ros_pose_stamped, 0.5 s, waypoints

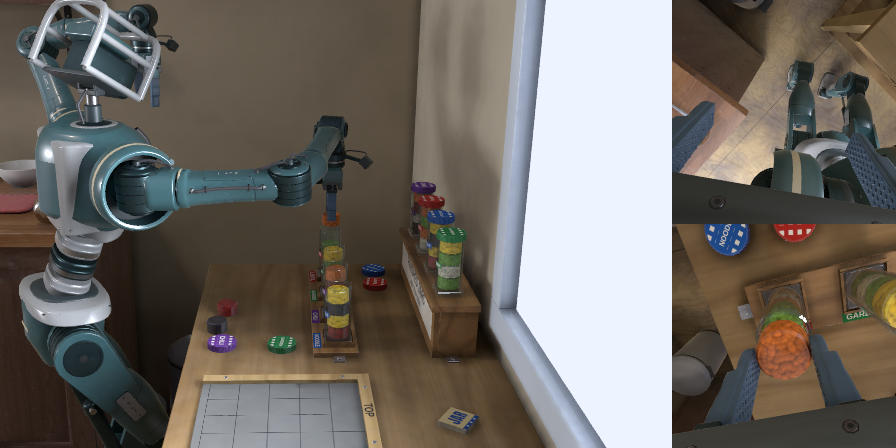R 539 -185 179, 1 1 -100, -47 -88 -1, 43. L 241 258 414, 0 0 -100, 0 -100 0, 110. Base. Camera -446 -1796 761, 50 81 -31, 85 -52 2
right_pose: {position: {x: 0.5389, y: -0.1852, z: 0.1793}, orientation: {x: -0.970, y: 0.245, z: -0.003, w: 0.004}}
right_gripper: {position: 0.0427}
left_pose: {position: {x: 0.2405, y: 0.2576, z: 0.4139}, orientation: {x: 1.000, y: 0.000, z: 0.000, w: 0.000}}
left_gripper: {position: 0.1100}
base: {forward: 0.0000, left: 0.0000, turn_left: 0.000}

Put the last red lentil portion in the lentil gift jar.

right_pose: {position: {x: 0.5378, y: -0.1843, z: 0.1581}, orientation: {x: -0.969, y: 0.245, z: -0.004, w: 0.003}}
right_gripper: {position: 0.0406}
